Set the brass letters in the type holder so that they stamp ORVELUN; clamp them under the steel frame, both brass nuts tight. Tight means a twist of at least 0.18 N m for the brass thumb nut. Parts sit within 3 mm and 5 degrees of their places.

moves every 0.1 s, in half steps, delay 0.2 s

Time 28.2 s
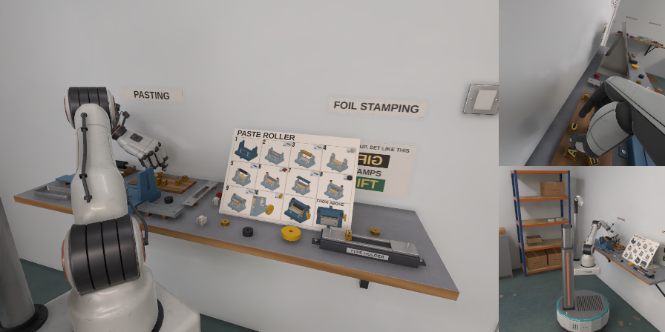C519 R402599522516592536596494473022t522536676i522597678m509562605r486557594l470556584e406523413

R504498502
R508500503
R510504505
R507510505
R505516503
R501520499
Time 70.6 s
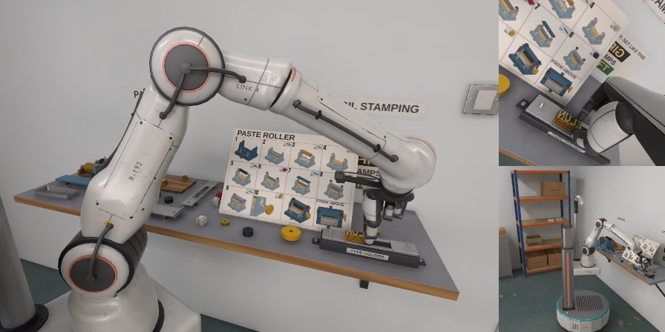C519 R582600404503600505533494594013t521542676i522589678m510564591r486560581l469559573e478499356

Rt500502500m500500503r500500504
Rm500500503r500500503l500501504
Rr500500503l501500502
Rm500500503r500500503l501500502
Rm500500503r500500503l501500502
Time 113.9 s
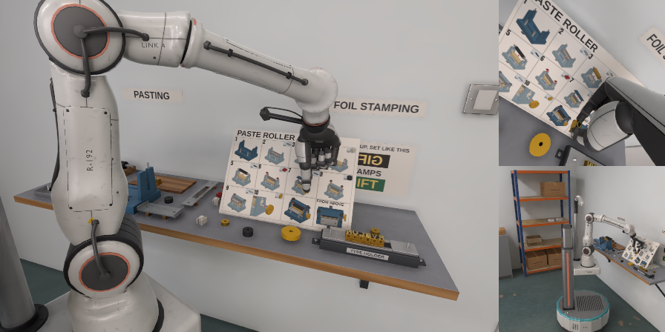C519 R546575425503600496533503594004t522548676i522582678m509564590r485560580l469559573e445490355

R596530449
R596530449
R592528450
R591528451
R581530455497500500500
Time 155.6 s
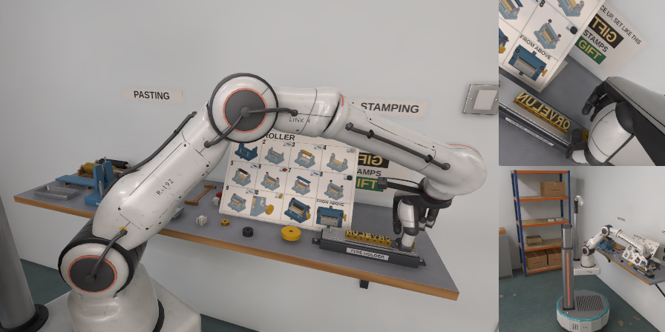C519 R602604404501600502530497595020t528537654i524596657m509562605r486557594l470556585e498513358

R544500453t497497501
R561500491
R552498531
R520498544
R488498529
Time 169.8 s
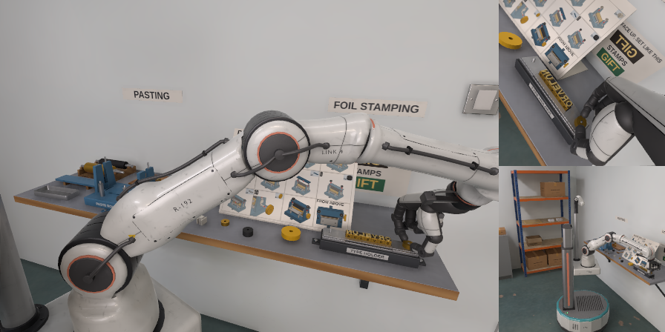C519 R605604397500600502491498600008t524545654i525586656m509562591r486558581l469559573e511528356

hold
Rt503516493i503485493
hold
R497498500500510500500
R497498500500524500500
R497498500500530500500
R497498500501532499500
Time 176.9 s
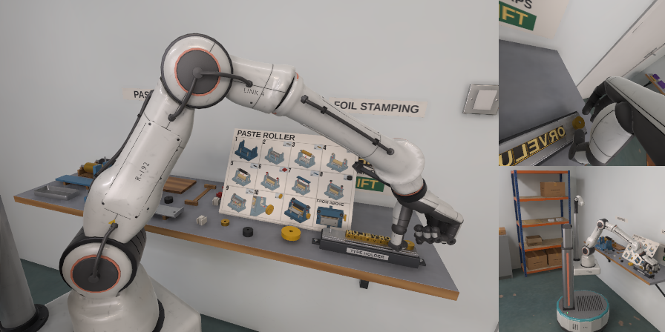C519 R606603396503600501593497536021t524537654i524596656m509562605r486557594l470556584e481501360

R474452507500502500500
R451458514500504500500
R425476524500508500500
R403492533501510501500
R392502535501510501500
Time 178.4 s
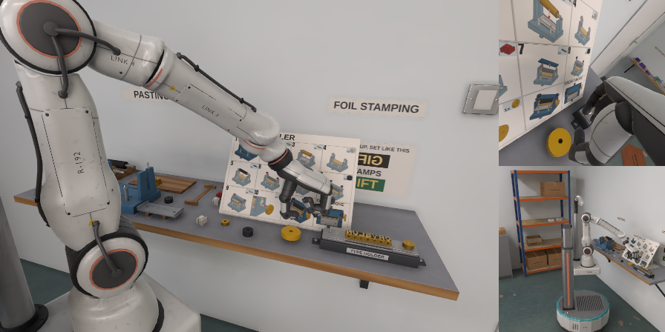C519 R539597417504600500599496513021t523537654i524596656m509562605r486557594l470556584e434489348

R389516537498510504500
R392516538500510503500
R390516536500510506500
R390516536500510506500
R390518536500510506500
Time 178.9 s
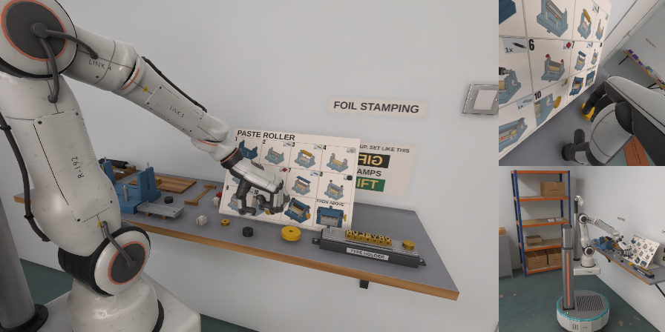C519 R510601426505600501600495503021t523537654i524596656m509562605r486557594l470556584e431491339

R405522531500508506500
R425528524500506506500
R452528516500504506500
R477526507
R493518501
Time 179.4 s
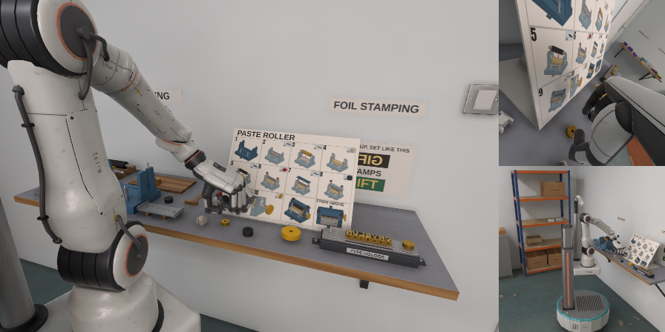C519 R485606434505600500600495494021t523537654i524596656m509562605r486557594l470556584e436490342

hold
hold
hold
hold
hold
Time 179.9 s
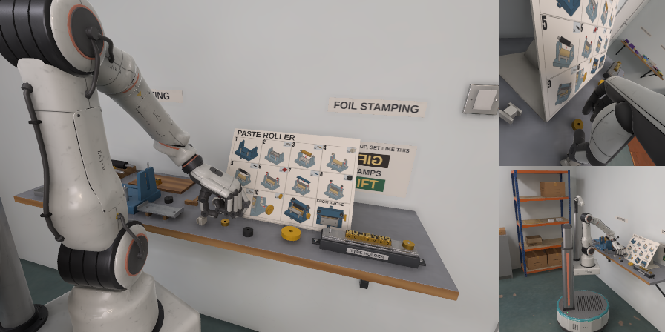C519 R483609435503600500600497494021t523537654i524596656m509562605r486557594l470556584e437490345

R503500500
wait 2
R501500499
hold
R501500499500502500500
R500498497500510500500
R500498497500522500500
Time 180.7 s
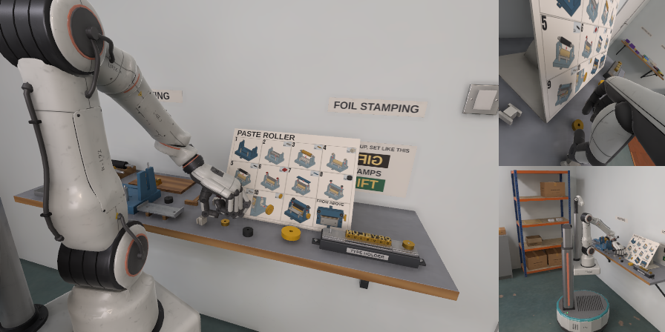C519 R484609435503600500600497494021t523537654i524596656m509562605r486557594l470556584e437490345

R500498497499536501500
R501498499500548503500
R501500499501552501500
R500500497499550501500
R500498497499540501500
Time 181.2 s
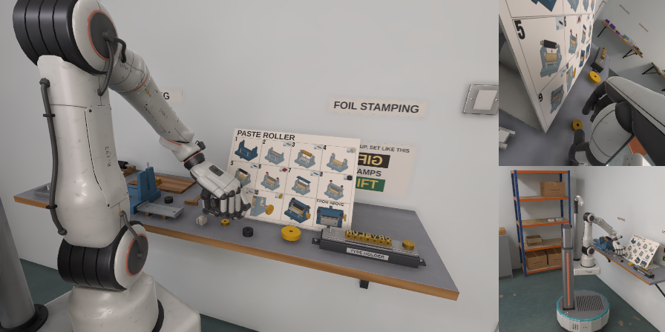C519 R484609434502600500593498464021t523537654i524596656m509562605r486557594l470556584e438489353

R501498499499528501500
R500500497499514501500
hold
hold
hold
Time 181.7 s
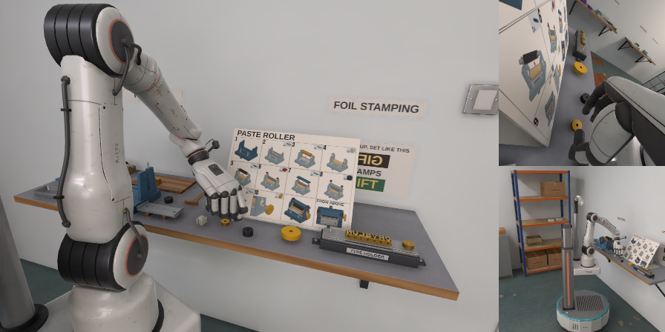C519 R483609434501600498580498440021t523537654i524596656m509562605r486557594l470556584e440490364

R501508499501500499500
R500518497
R499524496
R499524499
R500516500
R501508499
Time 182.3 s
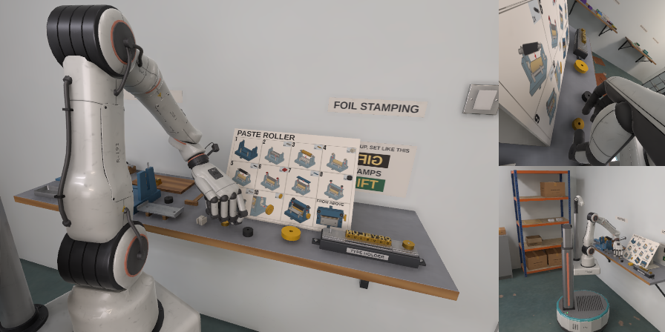C519 R483612434502600499580498440021t523537654i524596656m509562605r486557594l470556584e440490366

hold
hold
R500496500t501503501i500498501
R499492499t501508501i501492501
Rt500511500i501488500
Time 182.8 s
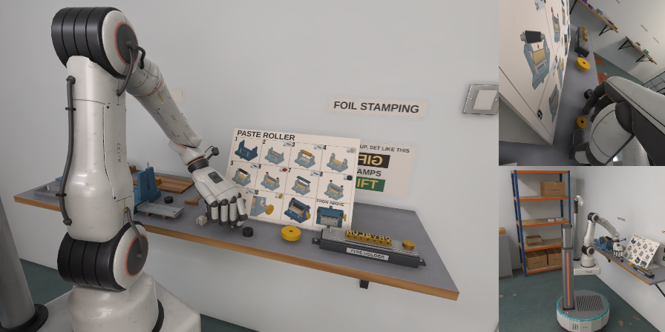C519 R483615434502600499580498440020t524537654i524596656m509562605r486557594l470556584e440491367

R501498499t500509500i501488500
Rt500506500i500498500
Rt501497498i501498498m500500499r500500499
Rt501500497i501494496m500500496r500500496l501501497
Rt501503496i502491495m500499495l501501496
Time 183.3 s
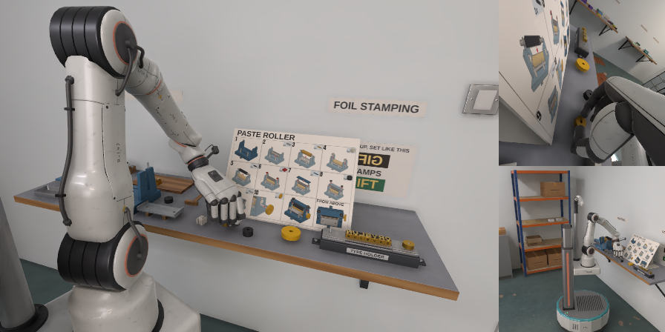C519 R483613434502600499580498440007t524546656i525588658m509562605r486557594l470556584e440491366

Ri501493497m500500495r500500496
Rt501509498i501492498m500500495r500500496l501501497
Rt501509498m500500496r500500496l501501497
R500496500i501492497m500500496r500501496l500501497
R501492499t501509497i502491496m500500496r500501496l500500497
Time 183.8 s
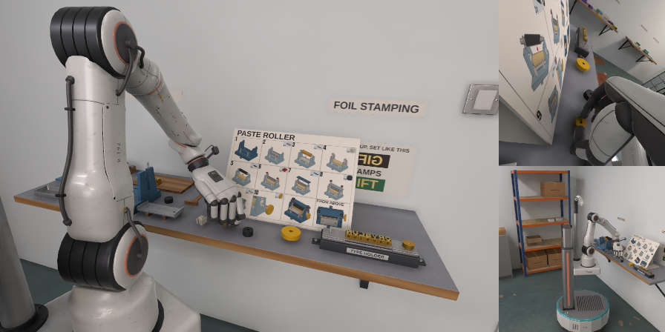C519 R483614434502600499580498440008t524544654i525584656m509562598r486557588l470557579e440491366

R500480497m500500496r500501496l500501497
R500468497m500501496r500501496l500501497
R503450497500498500500
R510438496500492500500m500502498r499501497l500501498
R525442492500482500500
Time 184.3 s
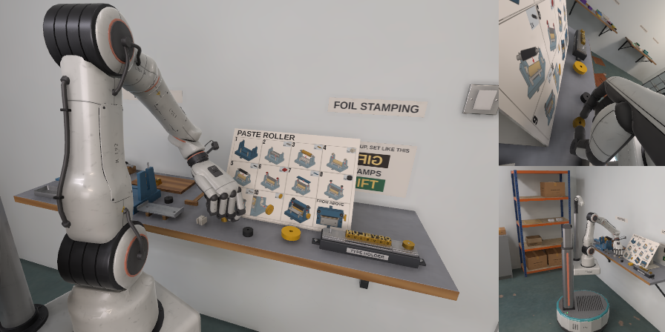C519 R483608434502600499580498440008t524544655i526584657m509562591r486558582l469559574e440490364

R543454486500470500500m500501499r499502498
R562472480500456500500
R577486475500446500500
R581492474499442499500
R581492474500442497500
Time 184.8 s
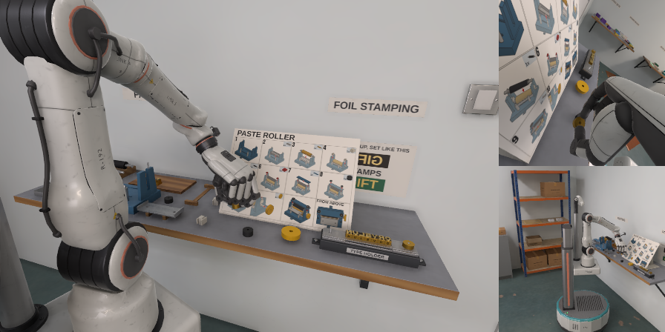C519 R495597431501600500594499465008t524544655i526584657m509564589r485560579l469560573e437489349

R579492475502444496500
R577492475502444496500
R568494477503450497500
R562494480503458497500
R553494482502464496500
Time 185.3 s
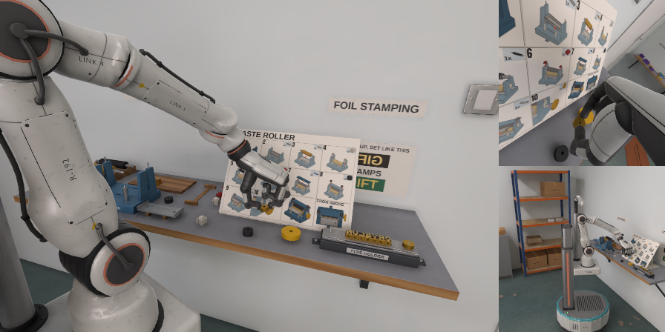C519 R516595424500600499598501518008t524544655i526584657m509564589r485560579l469560573e428491337

R546498486502468496500
R539500487503472497500
R538500488503476497500
R535498488501478499500
R533498489501478499500
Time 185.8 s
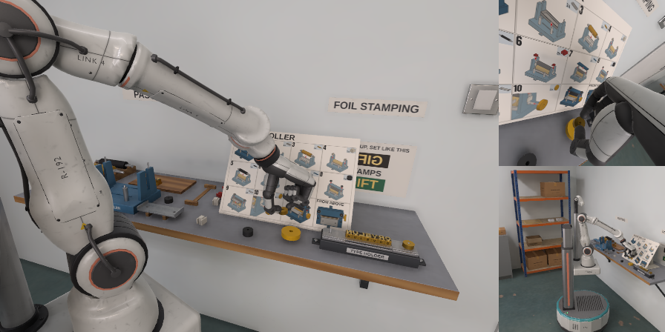C519 R529594421500600501587499548008t524544655i526584657m509564589r485560579l469560573e425491342

R532500491501478499500
R533500489501476499500
R535502488500474500500
R540500488500472500500
R545500487501468499500
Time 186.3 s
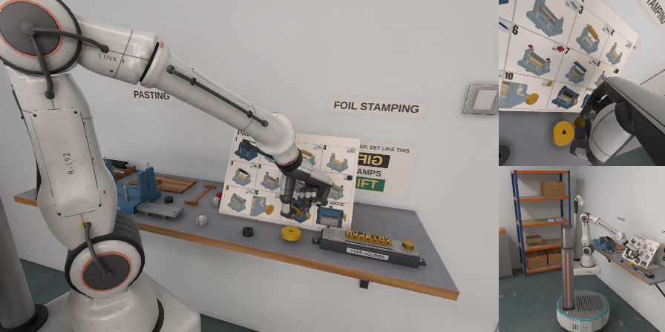C519 R538594418500600501575499567008t524544655i526584657m509564589r485560579l469560573e431490348

R552500483501464499500
R559502482501458499500
R561504481500456500500
R553510482500462500500
R542516487500470500500
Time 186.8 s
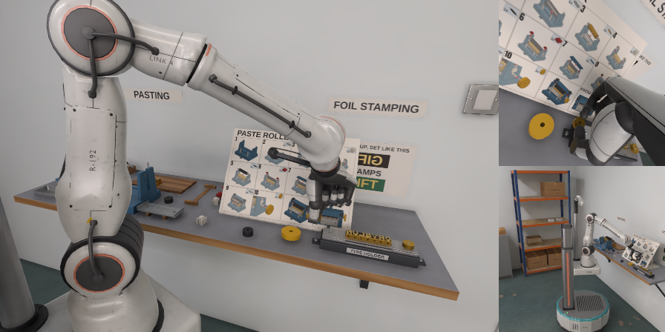C519 R552595414500600502548498588008t524544655i526584657m509564589r485560579l469560573e447490354

R522516491500482500500
R507514496
R501506499500500497500
Rt502510496i501492497r500501500
R497498500
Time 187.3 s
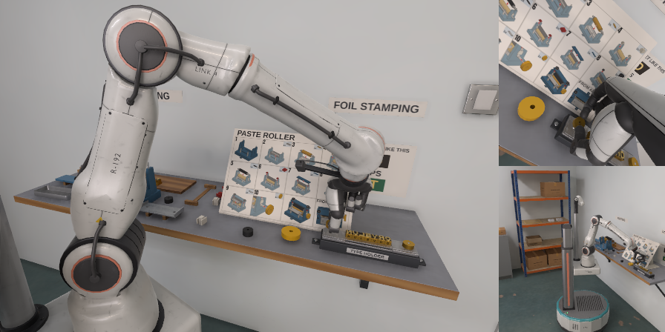C519 R560599412499600502530498595008t524544655i526584657m509564589r485560579l469560573e463493357

hold
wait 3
R497498500
hold
hold
R499498499
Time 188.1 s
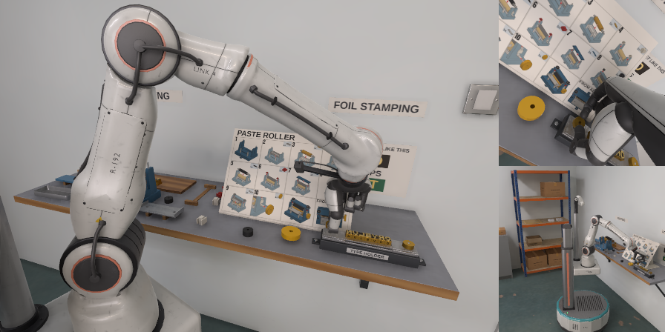C519 R560599412500600502530498595008t525544655i526584657m509564589r486561580l469560573e462493357

hold
R500498497
R502498496
R502500496
R501502499
R500504500
R499504499
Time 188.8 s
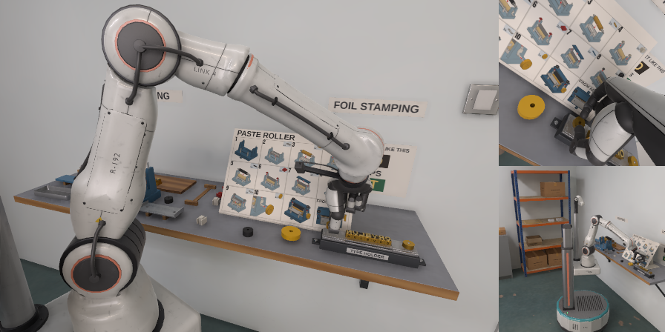C519 R560599411500600502530498595008t525544655i526584657m509564589r486561580l469560573e463493357

R499504499
R499504499
R497504500
R499506501
R500506500
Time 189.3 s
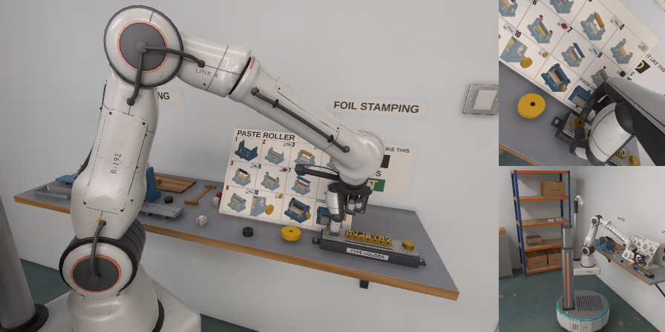C519 R560601411500600502530498595008t525544655i526584657m509564589r486561580l469560573e463493357

R500504500
R499504501
R499504501
R500498500t500508497i501492496
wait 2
Rt501509496
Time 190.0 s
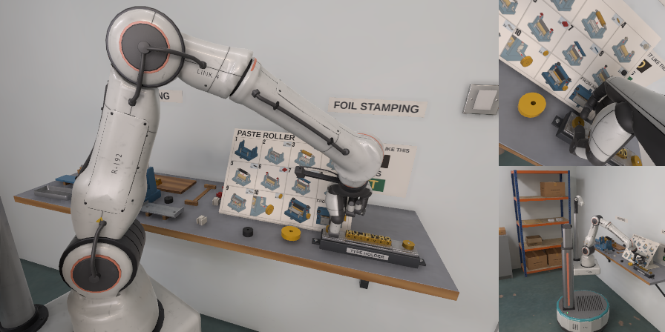C519 R560602411500600502530498595009t525544655i525584657m509564589r486561580l469560573e464493357

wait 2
Rt500507497i501494497
Rt500502499i500498499
Rt500499500i500501500
R499500499t500498500i500502500
Rt500498500i500503500
Rt500497500i500503500
Rt500495500i499507500m500499502r500499502l500499502
Rt499492501i499510500m500499508r500498506l500500504
Rt499496500m500497510r500498505l500498505
Rt499499500m500499510r500498509l501497508
Rm499500507l502497505
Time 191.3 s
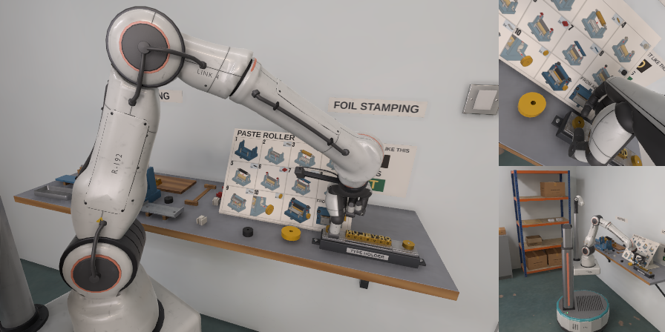C519 R560602411500600502530498595018t525538655i525592657m509563593r486559582l468559575e464493357

Rm499501505r500499506l501498504
Rt500501500r500500503l501500502
Rr500500502l500500502
hold
R496504490m500500501r500500501
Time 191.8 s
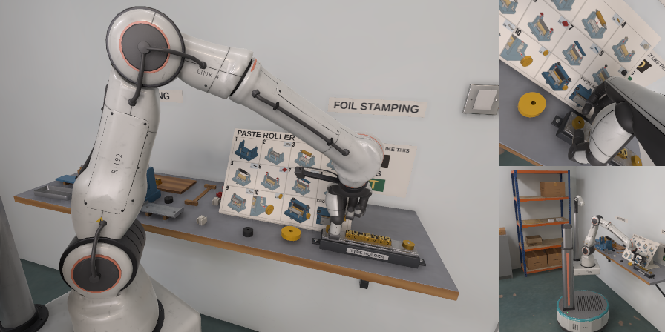C519 R560602411500600502530498595021t524537655i524596657m508562605r486557593l470556583e464493357

R502510485l501500501
R527508503
R550504526
R537502523
R512498511
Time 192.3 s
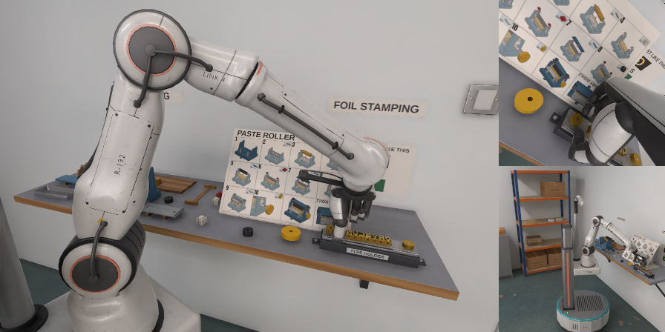C519 R564603411500600502530498595021t524537655i524596657m508562605r486557594l470555585e466494357

R499496501
hold
R497498503
R491496516501502499500
R483496526500502497500
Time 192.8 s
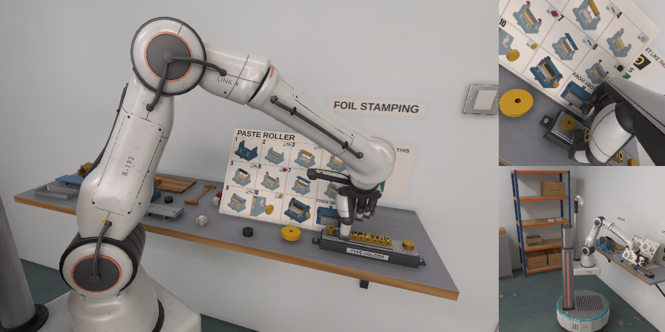C519 R568604413500600502530498595021t524537655i524596657m508562605r486557594l470555585e471496359

R480498510
R476500492i500500499
R471500486
R466500492t506501500
R466500506t508502499
